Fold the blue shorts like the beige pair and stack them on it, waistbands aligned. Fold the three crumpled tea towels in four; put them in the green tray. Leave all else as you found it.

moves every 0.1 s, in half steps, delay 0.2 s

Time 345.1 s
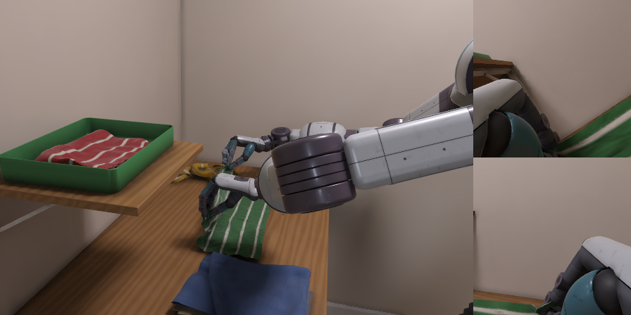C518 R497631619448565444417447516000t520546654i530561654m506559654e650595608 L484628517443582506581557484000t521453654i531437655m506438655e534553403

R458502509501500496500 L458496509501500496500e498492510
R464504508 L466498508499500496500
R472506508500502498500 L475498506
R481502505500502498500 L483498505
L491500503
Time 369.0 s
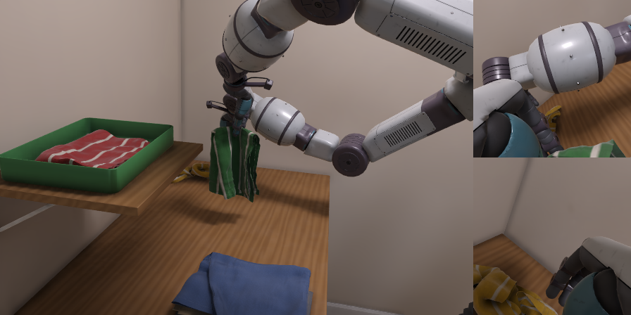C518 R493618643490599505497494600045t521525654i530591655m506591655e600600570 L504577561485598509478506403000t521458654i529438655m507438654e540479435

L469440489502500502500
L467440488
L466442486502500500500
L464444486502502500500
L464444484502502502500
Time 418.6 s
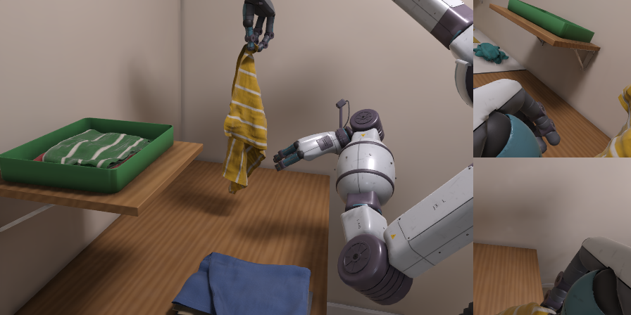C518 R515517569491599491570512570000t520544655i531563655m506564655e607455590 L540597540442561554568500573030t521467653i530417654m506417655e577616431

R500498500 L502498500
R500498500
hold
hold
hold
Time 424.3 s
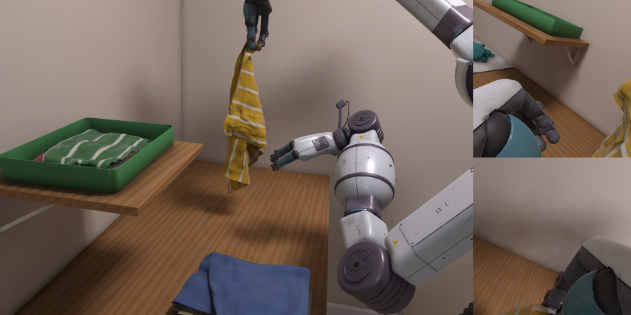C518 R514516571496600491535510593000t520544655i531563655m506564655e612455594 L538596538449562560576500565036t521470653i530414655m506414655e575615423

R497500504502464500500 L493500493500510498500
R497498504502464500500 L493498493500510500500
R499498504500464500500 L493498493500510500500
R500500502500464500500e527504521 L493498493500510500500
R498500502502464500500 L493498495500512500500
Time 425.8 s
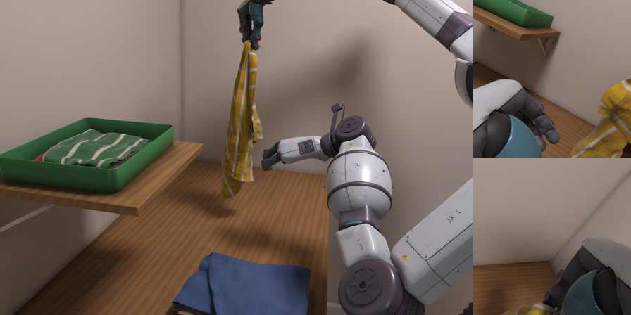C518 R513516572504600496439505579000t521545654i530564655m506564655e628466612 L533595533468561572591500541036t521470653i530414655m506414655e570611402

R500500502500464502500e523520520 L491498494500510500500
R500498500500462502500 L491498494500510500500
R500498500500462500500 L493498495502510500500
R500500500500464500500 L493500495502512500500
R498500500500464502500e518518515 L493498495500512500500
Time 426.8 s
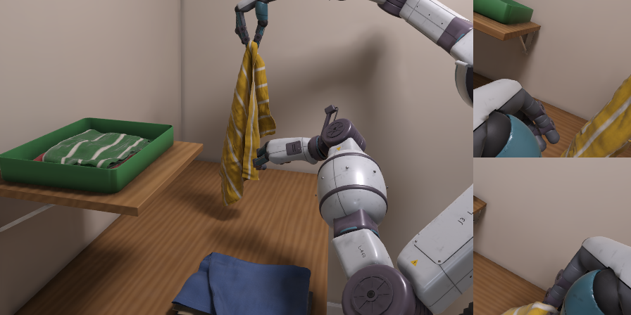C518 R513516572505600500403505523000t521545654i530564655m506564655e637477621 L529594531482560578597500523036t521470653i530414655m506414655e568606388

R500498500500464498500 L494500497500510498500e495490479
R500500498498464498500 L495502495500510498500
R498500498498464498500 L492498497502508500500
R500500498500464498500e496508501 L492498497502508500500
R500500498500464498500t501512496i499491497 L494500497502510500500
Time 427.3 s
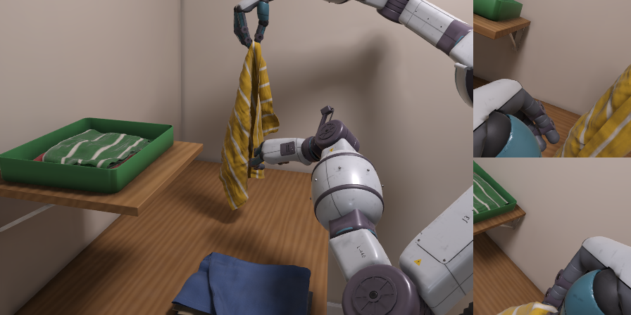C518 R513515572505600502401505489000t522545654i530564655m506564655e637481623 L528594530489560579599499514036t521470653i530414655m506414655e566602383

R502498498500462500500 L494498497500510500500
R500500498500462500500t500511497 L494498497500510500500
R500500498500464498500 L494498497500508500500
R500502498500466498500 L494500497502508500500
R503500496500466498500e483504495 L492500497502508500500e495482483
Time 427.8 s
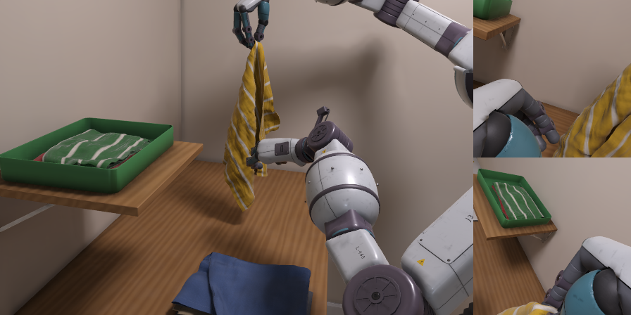C518 R513515572505600504410506456000t521544654i530564655m506564655e635485623 L527594529496559580600500505036t521470653i530414655m506414655e564599379

R502500498500470498500 L494500499500508500500
R502498498500472498500 L496496499500508500500
R502504500500474498500 L498502498500508498500
R500500498500476498500 L496502499
R500498498500480498500 L496500499500504500500
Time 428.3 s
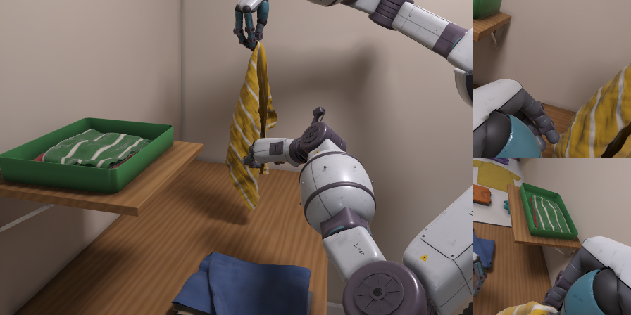C518 R514515571505600506427508432000t521544655i530564655m506564655e631487622 L525593529502559581600500498036t521470653i530414655m506414655e563596375

R500500498500482498500 L498500500500506500500
R502498498500484498500
R502500498500488498500e493494495 L498500500502504500500
R500500498500490498500
R500500500500492500500 L498498500500502500500
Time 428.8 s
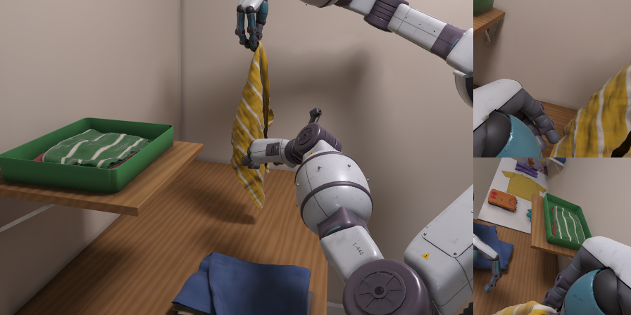C518 R514515571504600507441509420000t521544655i530564655m506564655e627488621 L525594529506559581600499493036t521470653i530414655m506414655e562594373

R500502500
hold
hold
hold
hold
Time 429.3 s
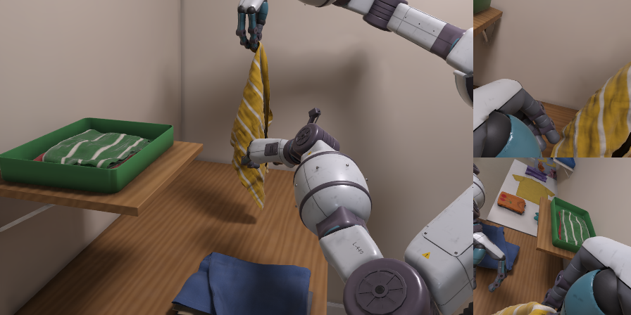C518 R514516571504600508446509417000t522544655i530564655m506563655e626488620 L525593529507559581600500492036t521470653i530414655m506414655e562593372

hold
hold
hold
hold
hold
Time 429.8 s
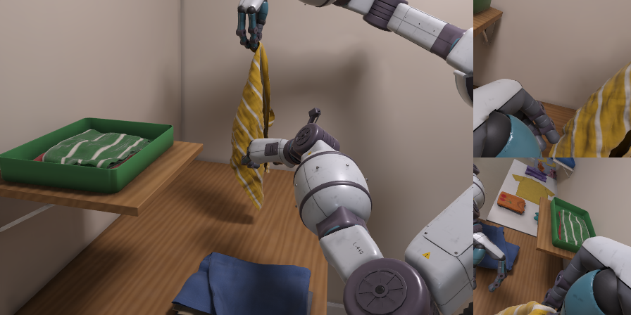C518 R514515571504600508446509417000t522544655i530564655m506563655e626488620 L525593529507559581600500492036t521470653i530414655m506414655e562593372

hold
hold
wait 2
L502502502500498500500t501496500i500502500m500503500
L503502505502496500500t501498500m500502500
L507504507502494500500t501494499i500503499m500502499
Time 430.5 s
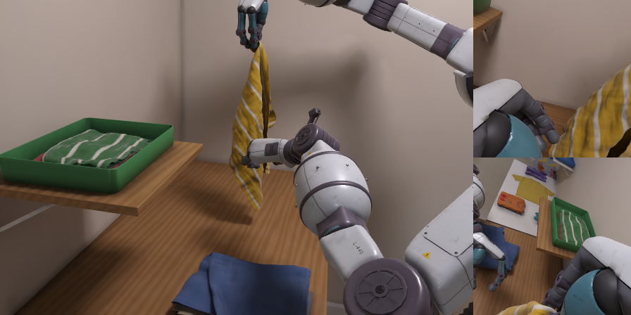C518 R514515571504600508446509417000t522544655i530564655m506563655e626488620 L525593529507559581600500492036t521470653i530414655m506414655e562593372

L508504512502490500500t500499500i500501500m500502500
L509506518502488500500m500501500
L509506520502486500500t500495499i500503500m500502500
L509508522502484502500t500499500i499500500
L508510524504484503500t500499500i499500500m500501500e513532541
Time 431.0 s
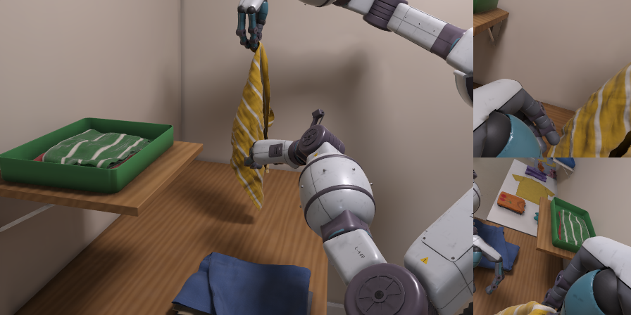C518 R514515571504600508446509417000t522544655i530564655m506563655e626488620 L526595531501557582600500499029t522466653i530417654m506417654e564598377

L510510526504484501500t500494499i500504499m500502499
L510510526504484501500t500501500i500501500m500501500
L510510526502484500500
L508512526502484500500i500499501
L509514528504486501500
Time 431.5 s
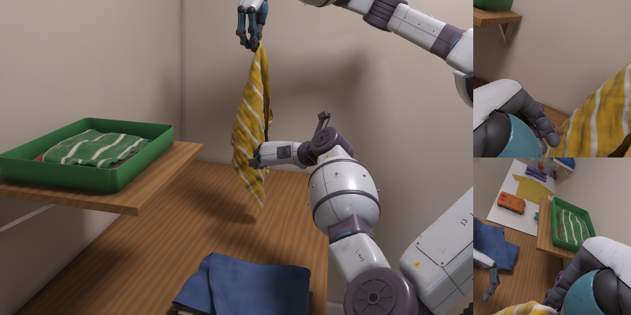C518 R514515571504600508446509417000t522544655i530564655m506563655e626488620 L528597537489555583599500513021t522461652i530420654m506419654e569607388

L509514528504486501500e519526546
L507512530504486503500e518522548
L505514529504486503500e520522548
L507516532504486501500e523522546
L507518534504486501500e522520548
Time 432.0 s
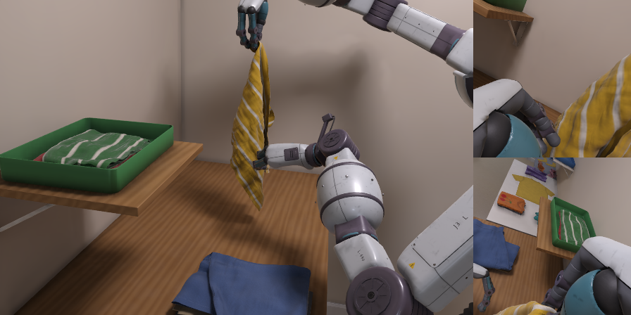C518 R514515571504600508446509417000t522544655i530564655m506563655e626488620 L529600544478552582597500526026t522465653i530419655m506419654e574614400

L506518536506488503500e524520549
L504520535506488503500e523518546
L503518531504488501500
L502512527504490501500
L503512519502494500500
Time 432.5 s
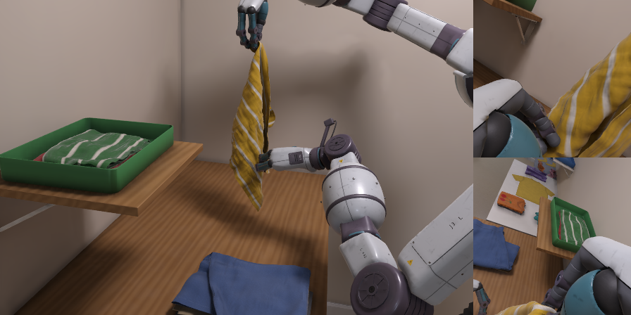C518 R514516571504600508446509417000t522544655i530564655m506563655e626488620 L530605553468549581593500537026t522465653i530419655m506419654e580620412

L504508513502496502500
hold
L500502502
hold
hold
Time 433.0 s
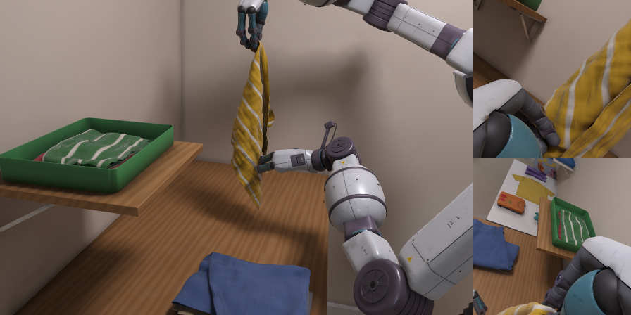C518 R514515571504600508446509417000t522544655i530564655m506563655e626488620 L531607558463547580591501542026t522465653i530419655m506419654e583622419

hold
hold
hold
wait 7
L500500500500498500500t500502500i500498500m500498500
L500500500502498500500t500505500i500495500m500495500
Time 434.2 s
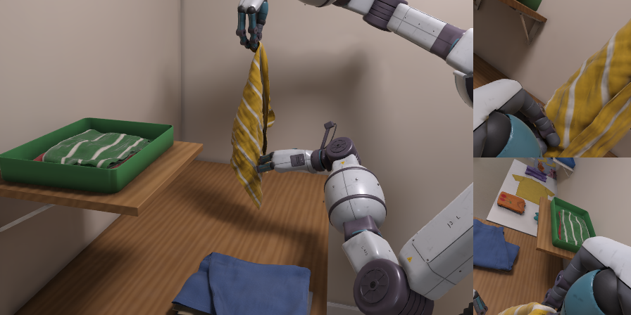C518 R514515571504600508446509417000t522544655i530564655m506563655e626488620 L531607558463547580591501542026t522465653i530419655m506419654e583622419

L502500502504496501500t500506500i500494500m500494500
L502500502506494503500
L504502503508494503500
L503502505510494504500e511506506
L501502504510492504500
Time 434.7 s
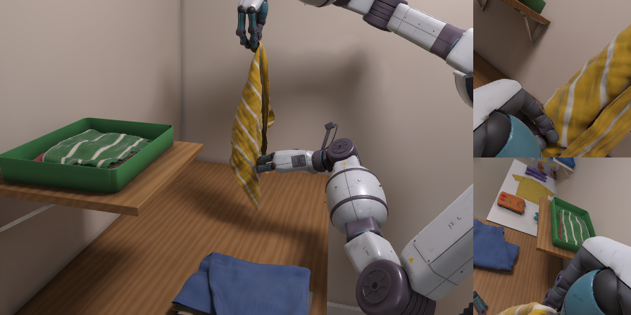C518 R514515571504600508446509417000t522544655i530564655m506563655e626488620 L531607558460544580589501545037t521470653i530413655m506413654e585623420

L501502504509492506500
L501504506507492505500
L501502506508492503500
L501502506510492504500
L503504507510492504500
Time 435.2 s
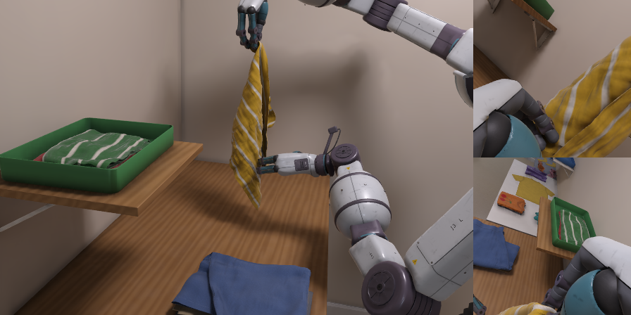C518 R514516571504600508446509417000t522544655i530564655m506563655e626488620 L531607559453536581586500550038t521471653i530413655m506413654e589625422

L503502509507490505500
L502502511507490505500
L500504512507492505500e509502520
L500504512507492505500e509500522
L500504514507490505500e510502524
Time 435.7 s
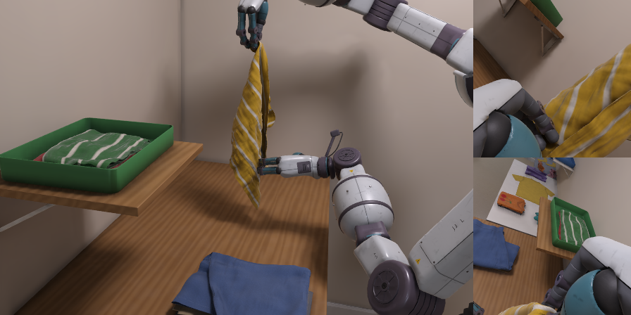C518 R514515571504600508446509417000t522544655i530564655m506563655e626488620 L531608562445528579582500558038t521471653i530413655m506413654e593627427

L501504516507492505500
L499504518504494503500
L497502518
L498502514
L498500510502500500500
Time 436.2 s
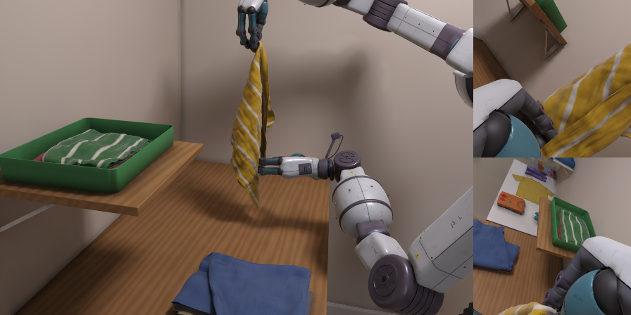C518 R514515571504600508446509417000t522544655i530564655m506563655e626488620 L531609566439522576578500563038t521471653i530413655m506413654e596627433

L497500506
L500500502500500500500
L500500500
hold
hold
hold
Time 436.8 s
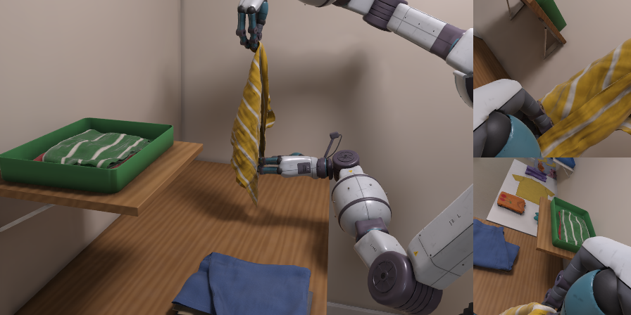C518 R514515571504600508446509417000t522544655i530564655m506563655e626488620 L530609568439521576578500563038t521471653i530413655m506413654e596627435

L500500500500504500500t500498500i500502500m500501500
L502502500498510500500t500499500i500501500m500499500
L500502500498518500500t500495499i500504499m500501499e477494466
R500500498500498500500 L500502500498524500500t500499500i500502500m500501500
L500502498496526499500t500501500i500501500m500499500
L500502498496526497500t500495499i500504499m500501500
L498500498496526497500t501488498i500508498m500504499e462482451
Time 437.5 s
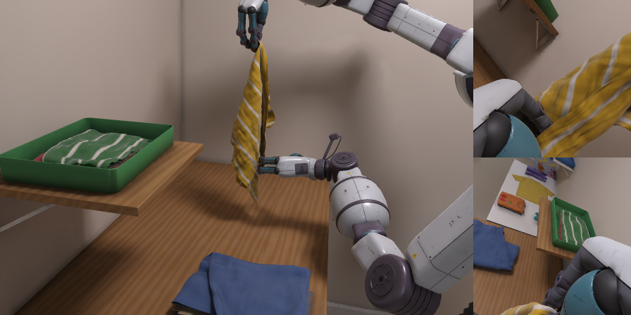C518 R514515571504600508446509416000t522544655i530564655m506563655e626488620 L531609568448522582584500554033t521468652i530416654m506413654e592626429

R500498502 L499500496498526500500t501484497i500510498m500506499
L499500496498528500500t500505501i500497501m500500501
L499504494496528499500t499508502i500495502m500498501
L497502493496526499500t499510503i500493502m500499501e455470452
L499500494496526499500t500504501m500501500
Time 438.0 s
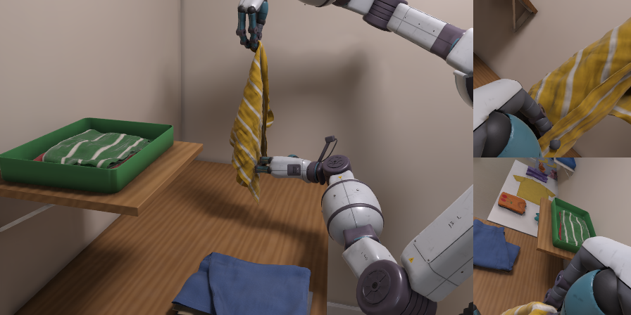C518 R514515571504600508446509416000t522544655i530564655m506563655e626488620 L531609568469525592595500532017t522457651i530423653m506417654e584622417

L499498496498520498500i500499500
L498500498498514498500
hold
L500500500500504500500
hold
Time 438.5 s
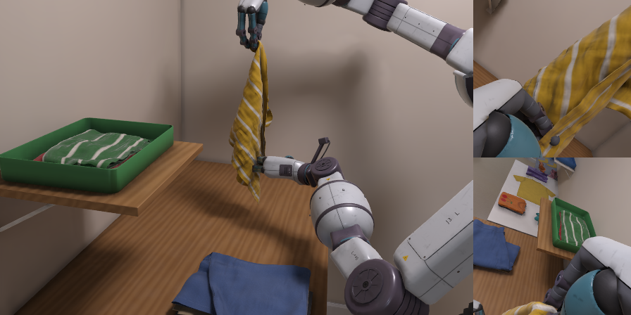C518 R514515571504600508446509416000t521544655i530564655m506563655e626488620 L532610567487527595599500514031t521467653i530417655m506416654e575616408

hold
hold
hold
hold
hold
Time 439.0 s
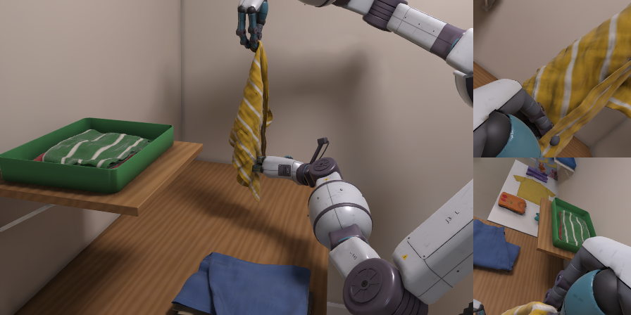C518 R514515571504600508446509416000t521544655i530564655m506563655e626488620 L532609567489527595599500512031t522467653i530417655m506416654e574615407

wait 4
L498500500t500498500i500502500m500501500
Lt500495500i500505500m500505500
L496500499i500506500
Lt500496500i500506500m500505500
L496500499t500496500i500506500m500505500
Lt500496500i500506500m500505500
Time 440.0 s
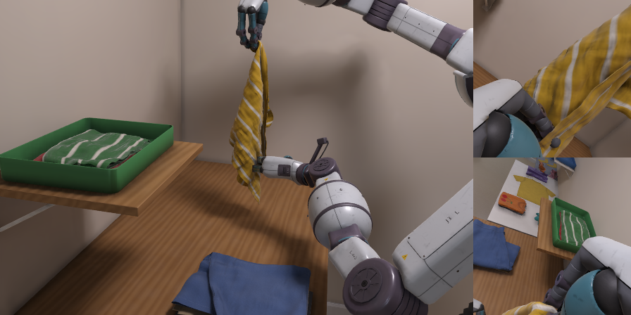C518 R514515571504600508446509416000t522544655i530564655m506563655e626488620 L531610567489527595599500512025t522464653i530420655m506419654e574615407

L498500500t500496500i500506500m500505500
L498500500t500496500i500506500m500505500
L496500499t499496500i500506500m500505500
Lt499496500i500507500m500505500
L498500500t500495500i500507499m500505500
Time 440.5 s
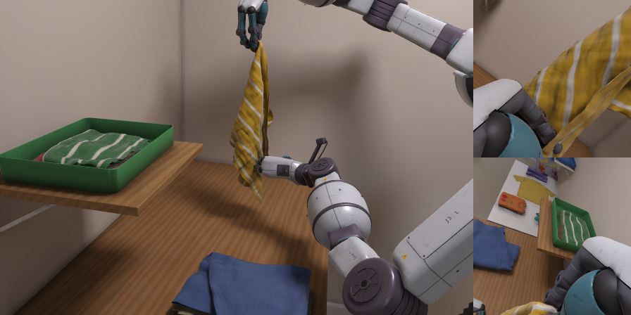C518 R514515571504600508446509416000t522544655i530564655m506563655e626488620 L531610567489527595599500512009t522458653i530430655m506428654e574615407

L498500500t500495500i500506499m500505500
L496500499t500495500m500505500
Lt500494500m500505500
Lt501495498i500505498m500501499
Lt501488496i500508497m500503498
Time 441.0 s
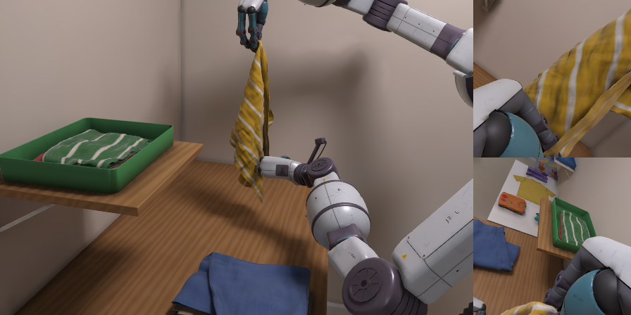C518 R514515571504600508446509416000t521544655i530564655m506563655e626488620 L530610567489527595599500512000t521454654i530436655m506435655e574615407

Lt502482494i499511496m500504498
Lt502480494i499511496
Lt502480494
Lm501503499
hold
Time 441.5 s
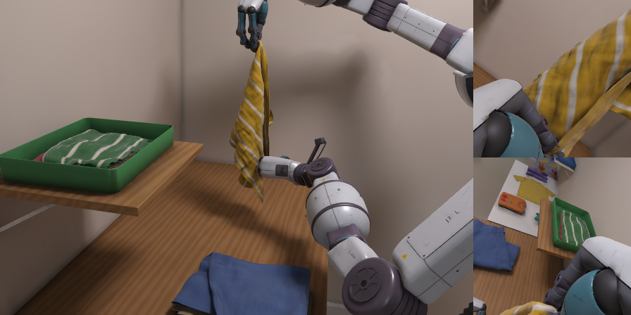C518 R514515571504600508446509416000t521544655i530564655m506563655e626488620 L530610567489527595599500512000t521454654i530438655m506439653e574615407

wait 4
R502498502500502500500 L498498498498500502500
R503498505500504500500 L499496494496500501500e487490494
R505496507498506502500 L500494488496500501500e484486489
R505496507498508502500 L500494486494500501500e486486486
R506494511499510504500 L499490484494500501500e486486486
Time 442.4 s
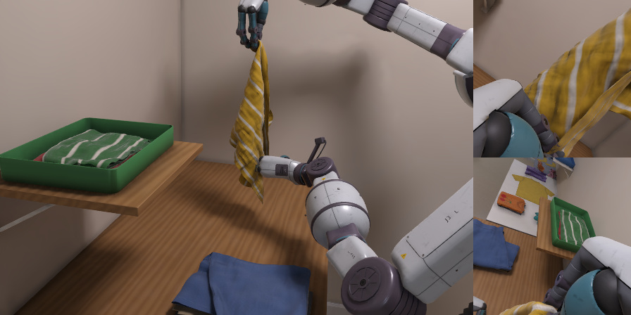C518 R514515571504600508445509417000t521544655i530564655m506563655e626488621 L530609566488529595599501512000t521453654i530438655m506439654e572614406

R508494513499512504500 L499488482492502501500
R508494513497514504500 L500490478489502502500
R508490513497514504500 L498484475489502502500
R509492518499516504500 L498484473489502502500
R511494518499516506500 L499482471487502504500
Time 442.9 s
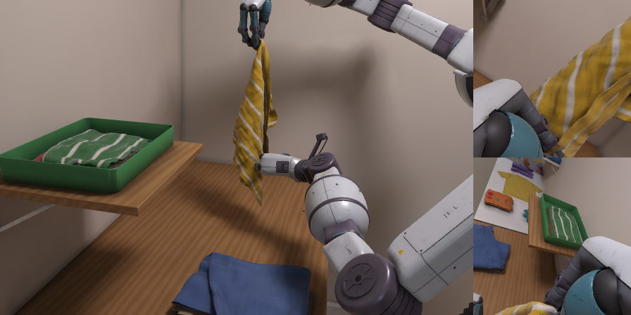C518 R516514574502600506437506423000t521544655i530564655m506563655e631488623 L529607562489535593599503511000t521453654i531438655m506439654e568610402

R513496520497518506500 L497480467485500504500e470464475
R514496523497520506500 L497476467483502503500
R515498521497522506500 L497476467483502503500
R515500521497522506500 L498476465483502503500
R515500521497522508500e540504513 L496476465483502503500
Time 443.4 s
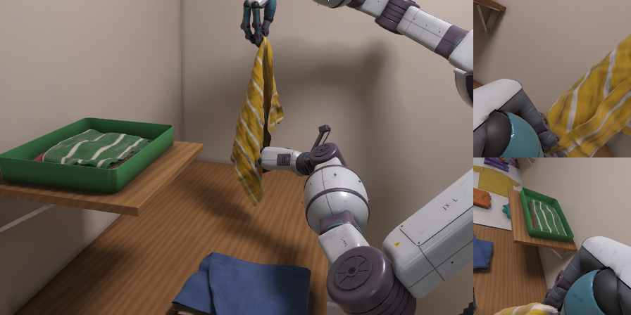C518 R519512579498600504425501434000t521545655i530564655m506564655e639490626 L529602553488545588599507510000t521453654i531438655m506439654e562602396

R515502521499522508500 L495474467483502503500
R515502521499520506500 L497472467485502504500e471460481
R515508519497520506500 L497480467483502503500
R515504521497522506500 L495476469483502503500
R513498518497522508500 L495468471483502505500
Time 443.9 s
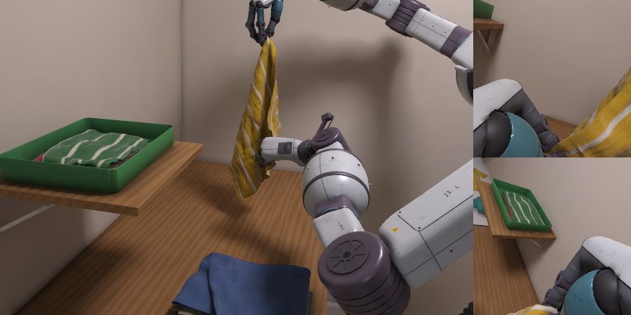C518 R522513584493600503414496450000t521545654i530564655m506564655e650492630 L528596544488557581599511507000t521453654i531438655m506439654e555592390

R515506517497520506500e534506506 L499474469483502503500
R515508517499520506500 L499476469483502503500
R515508517499522506500 L497474469483502503500
R515518517497522506500 L497478469483502503500e478460488
R513518516497522506500 L496474473483502503500e475456490
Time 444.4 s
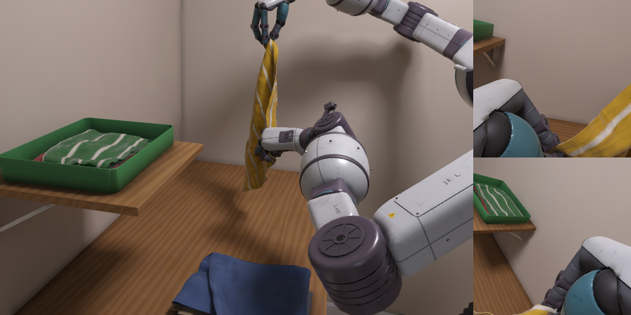C518 R526514589488599502406489468000t521545654i530564655m506564655e659496632 L527589535487568572599516503000t521453654i531438655m506439654e550582385

R513516516499520506500 L496474475483502503500
R516516515499520506500 L496474475483502503500
R516520513497522506500 L496478473483502503500
R514520513497522508500 L496478473483502505500
R514520513499522508500 L498478475481502505500
